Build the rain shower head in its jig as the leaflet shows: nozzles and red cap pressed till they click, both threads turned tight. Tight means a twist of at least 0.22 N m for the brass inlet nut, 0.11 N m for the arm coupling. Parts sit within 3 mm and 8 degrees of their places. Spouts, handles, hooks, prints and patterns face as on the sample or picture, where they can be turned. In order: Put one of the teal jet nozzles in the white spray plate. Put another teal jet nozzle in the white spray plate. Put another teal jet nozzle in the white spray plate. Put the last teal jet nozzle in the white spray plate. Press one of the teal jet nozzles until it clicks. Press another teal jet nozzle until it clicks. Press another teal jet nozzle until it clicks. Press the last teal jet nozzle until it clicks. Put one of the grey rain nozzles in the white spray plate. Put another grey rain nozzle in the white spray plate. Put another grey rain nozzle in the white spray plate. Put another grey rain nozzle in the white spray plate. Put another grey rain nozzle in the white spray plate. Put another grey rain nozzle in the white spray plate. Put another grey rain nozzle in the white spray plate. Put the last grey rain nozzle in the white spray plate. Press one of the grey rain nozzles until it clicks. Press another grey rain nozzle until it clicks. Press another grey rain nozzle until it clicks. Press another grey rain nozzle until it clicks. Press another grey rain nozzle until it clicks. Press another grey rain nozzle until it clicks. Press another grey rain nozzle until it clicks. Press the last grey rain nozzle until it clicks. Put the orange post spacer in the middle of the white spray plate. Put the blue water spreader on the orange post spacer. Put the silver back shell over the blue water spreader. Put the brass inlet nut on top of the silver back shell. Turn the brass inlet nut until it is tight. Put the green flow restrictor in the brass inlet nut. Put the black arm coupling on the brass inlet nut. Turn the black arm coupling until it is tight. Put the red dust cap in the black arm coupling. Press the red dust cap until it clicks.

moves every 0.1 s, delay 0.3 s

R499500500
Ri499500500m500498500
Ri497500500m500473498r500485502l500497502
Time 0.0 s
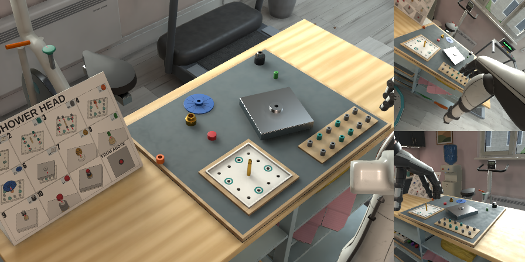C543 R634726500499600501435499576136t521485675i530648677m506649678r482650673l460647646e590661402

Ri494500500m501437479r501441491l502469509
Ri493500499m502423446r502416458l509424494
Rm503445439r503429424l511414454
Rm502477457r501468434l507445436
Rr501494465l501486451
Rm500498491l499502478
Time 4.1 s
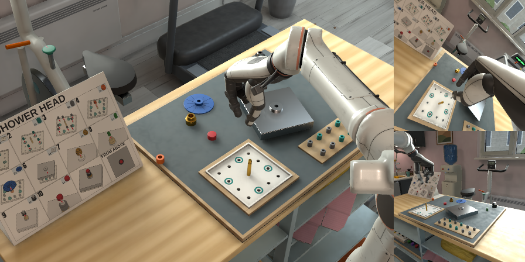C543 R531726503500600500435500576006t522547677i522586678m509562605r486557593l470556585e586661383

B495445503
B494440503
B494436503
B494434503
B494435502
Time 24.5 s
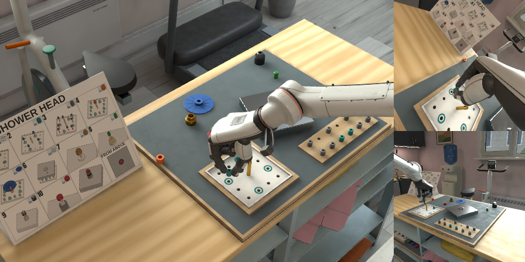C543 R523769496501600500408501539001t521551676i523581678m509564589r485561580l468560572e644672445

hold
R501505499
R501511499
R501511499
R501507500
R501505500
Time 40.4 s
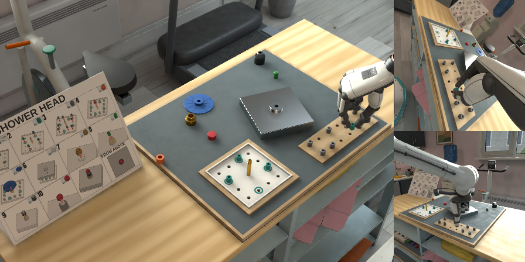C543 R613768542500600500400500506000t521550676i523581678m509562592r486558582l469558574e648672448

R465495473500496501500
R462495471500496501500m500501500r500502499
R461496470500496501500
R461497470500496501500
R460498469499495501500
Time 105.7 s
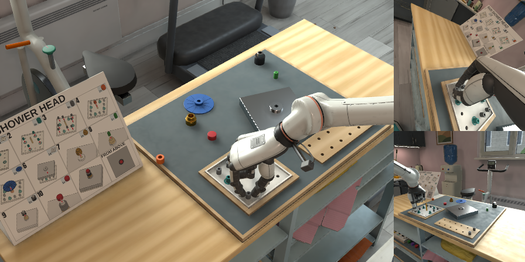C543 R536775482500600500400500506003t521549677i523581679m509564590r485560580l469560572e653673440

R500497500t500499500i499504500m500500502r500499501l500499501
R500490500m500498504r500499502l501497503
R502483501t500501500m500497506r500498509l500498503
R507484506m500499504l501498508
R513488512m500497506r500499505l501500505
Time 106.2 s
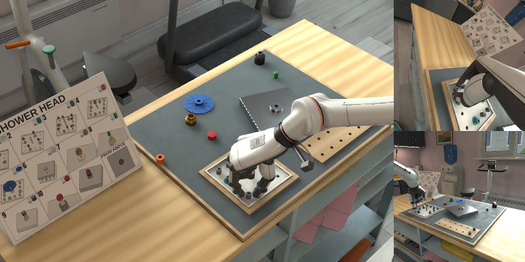C543 R536775482500600500400500506008t521545677i522585678m509564590r485560580l469560573e653673440

R521492520m500501509r500500503l501499503
R529494528r500500503l500500502
R536495533m499502505l500500502
R539497536m499501502r500500503l501500502
R540499537l501500502
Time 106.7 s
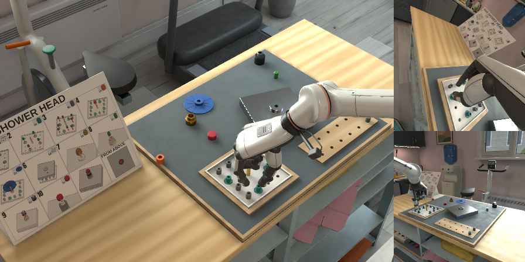C543 R541768487500600500400500506006t521546677i522587679m509560600r486558589l469557580e657673437

R540500537m500500501r500499502
R540500538l500499502
R540500538r500500501
R540501537
R540501538
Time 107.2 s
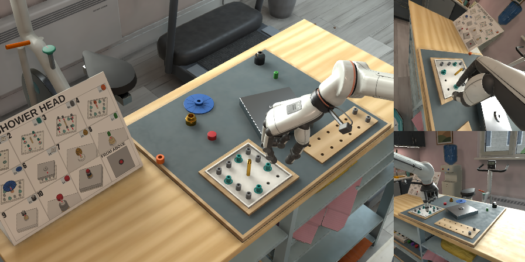C543 R560767506499600500400499506007t521546677i522587679m509562605r486557593l470556583e656673432

R540501538l501500500
R539501537
R540500538
R539500537
R541501538
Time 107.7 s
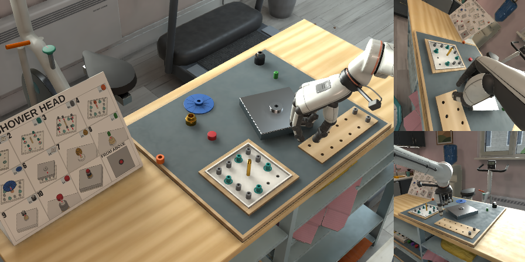C543 R581767527499600500400499506007t521546677i522587679m509562605r486557594l469555584e650672438

R539501537
R539501536
R538502536
R535504533
R529505527500500499500
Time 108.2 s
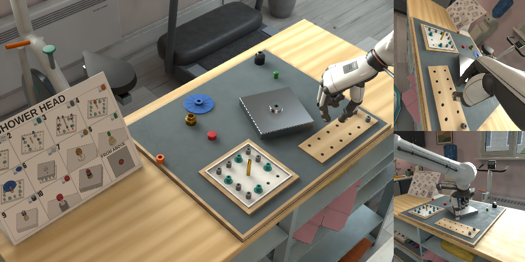C543 R603767548499600500400499506007t521546677i522587679m509562605r486557594l470555584e647673453

R521506519
R514507513
R507510506
R502512501
R500511499
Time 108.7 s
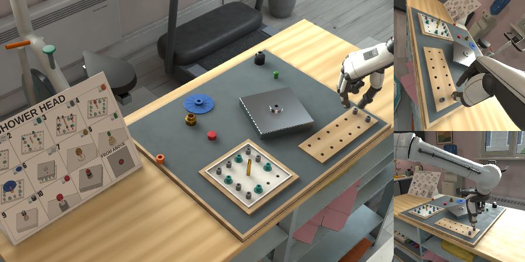C543 R619769564499600500400499506007t521546677i522587679m509562605r486557594l470555584e649676468

R500507499
R500503499
hold
hold
hold
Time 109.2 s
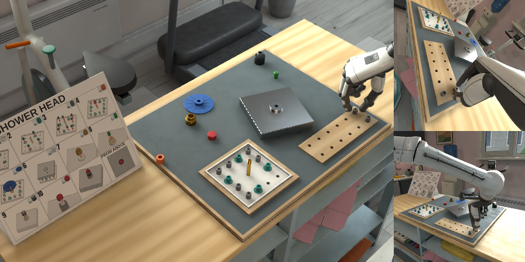C543 R621774566500600500400500506007t521546677i522587679m509562605r486557594l470555584e650677471

hold
hold
R499499499
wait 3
R501500499t500506500i501493500
R501501499
Ri501493500
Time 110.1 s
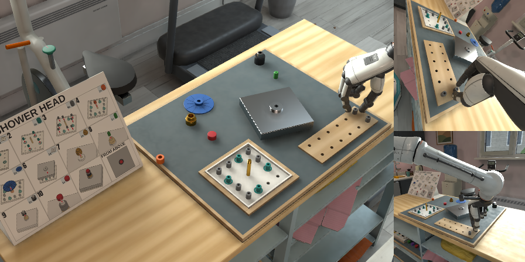C543 R621774566500600500400500506007t521546677i522587679m509562605r486557594l470555584e650677471

R500500499t500502499i500496499
Rt501506498i501493497m500500498r500500498l500500499
Rt501510497i502489496m500499495r500500496l501500496
Rt501512497i502489496r500500496
Rm500500495r500500496l501501496
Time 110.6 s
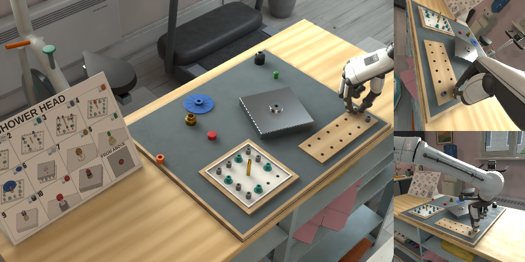C543 R621775565500600500400500506001t521549677i522581679m509562605r486557594l470555584e650677471

Rm500500495r500500496l501501496
Rr500500496
Rt502510497m500500496r500501496l500501497
R500497499m500500496r500501496l500501497
R500486499
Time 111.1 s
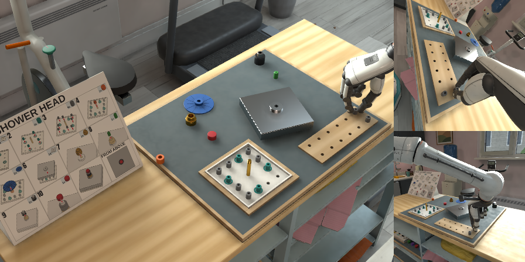C543 R621775565500600500400500506000t521550677i523581678m509562598r486557588l470556578e650677471

R499475498t502511497m500500496r500501496l500501497
R494477494
R487486487499499500500m500501497r499501497l500501498
R478491478
R471493471500499500500m500502498r499502499l500501499
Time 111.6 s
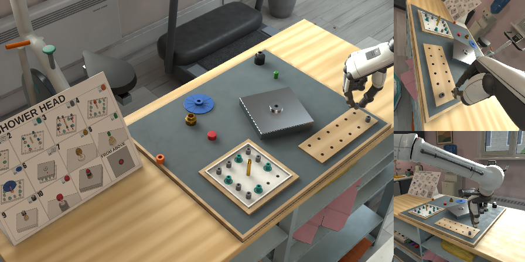C543 R621768565500600501400500506000t521550677i523581678m509562592r486558582l470558574e650676469

R465494465500498500500
R462496461500498500500
R460498460r500502499
R460499461500499501500
R460499460500498501500
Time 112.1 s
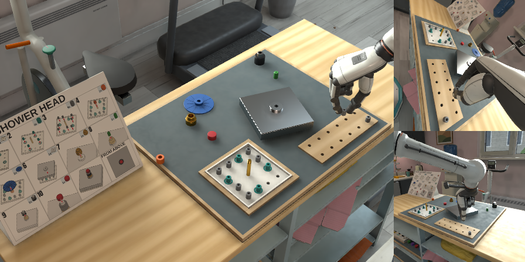C543 R606764550501600500400501503001t521550677i523581678m509564589r485560580l469559572e647674457

R461499461499498501500
R460499460499498501500
R461499461
R460499460500498502500
R459500460
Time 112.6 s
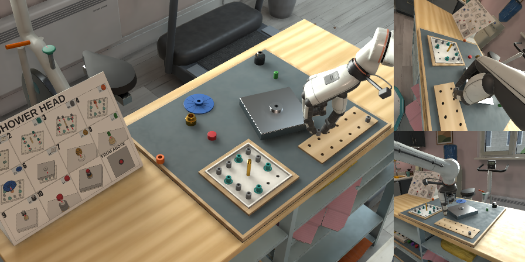C543 R584764528502600500400502500001t521550677i523581678m509564589r486561579l469559572e649672441

R460500461500499501500
R462501462500499501500
R465502466500498502500
R470504471
R479505479499499502500
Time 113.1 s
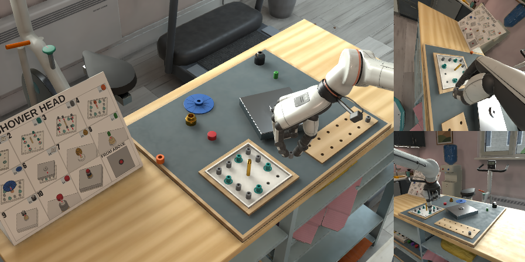C543 R563764506502600501400502498001t521550677i523581678m509564589r486561579l469559572e655673433

R486506486
R493507494
R498508499
R501507501
R501505501
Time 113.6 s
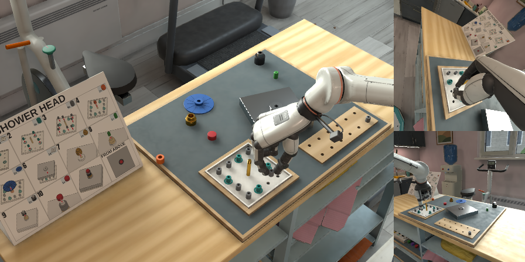C543 R550767494501600500400501496001t521550677i523581678m509564589r486561579l469559572e657673435

R501502500
hold
hold
hold
hold
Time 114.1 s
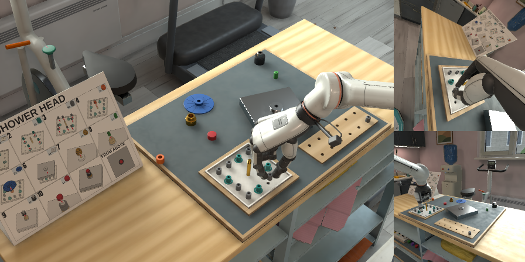C543 R550770494500600500400500496001t521550677i523581678m509564589r486561579l469559572e656673436

Rt503511497
R501500501
hold
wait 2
R499504501
R498509502
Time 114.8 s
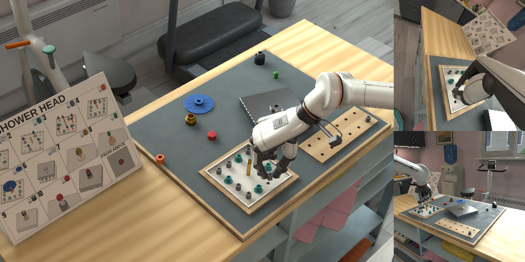C543 R550770494500600500400500496001t522550677i523581678m509564589r486561579l469559572e656673435

R499510502
R500508501
R500506500
R500505500
hold
hold
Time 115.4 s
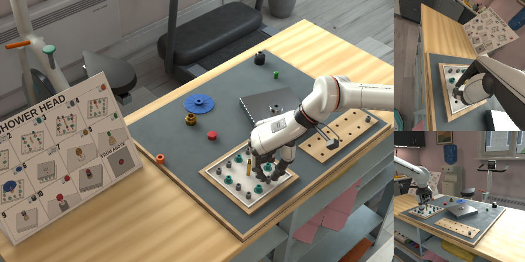C543 R549774495500600500400500496001t522550677i523581678m509564589r486561579l469559572e654673437

Rt502509497i501493498
R501500500t500503499i500498499
Rt500499500i500501500
Rt500499500i500501500
Rt500498500i500502500
Rt500498500
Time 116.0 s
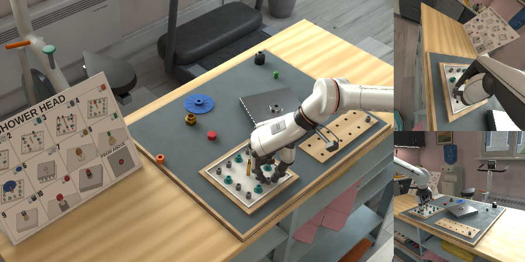C543 R549775495500600500400500496002t522550677i523581678m509564589r486561579l469559572e654673437

R500499500t500496500i499503500
R500497500t500498500i499503500m500500501r500500501l500500501
R501490500i499503500m500501505r500499502l500499502
R502484501t500501500m500498509r500497508l501497507
R507484505m500498511r500498505l502495507
R513488510r500498509l501498507
R522492516500501500500m500500503r500499507l500500504
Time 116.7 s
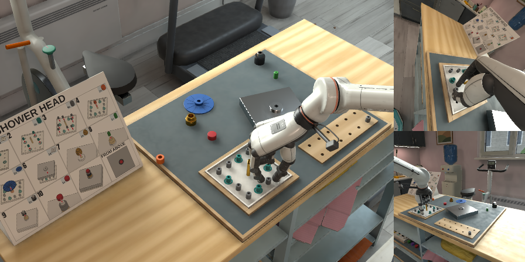C543 R549773495500600500400500496008t521545677i522585678m509564591r486561580l468559573e654673437

R530494522m499500503r500499506l500501504
R536496527499501499500m499500503
R539497530499501499500l501500502
R541498531500502499500m500500502r500500501
R541500531
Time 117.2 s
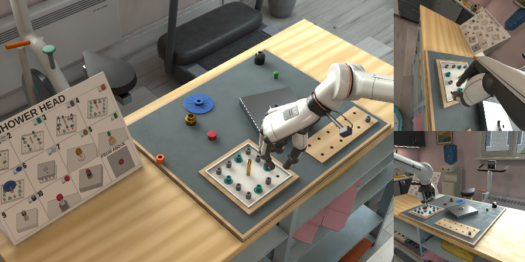C543 R558767501499600500400499497007t521546677i522587678m509562602r486557592l469556582e656673433

R541500531500501498500
R541501531500501498500
R541500531500502499500
R541500531
R541500531500501498500
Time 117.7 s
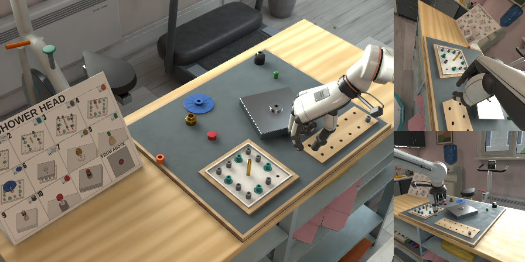C543 R579766518499600500400499499007t521546677i522587678m509562605r486557594l470556584e652673433

R541501531500501498500
R541501530500501498500
R540501530500502498500
R541501532
R539502530500501499500
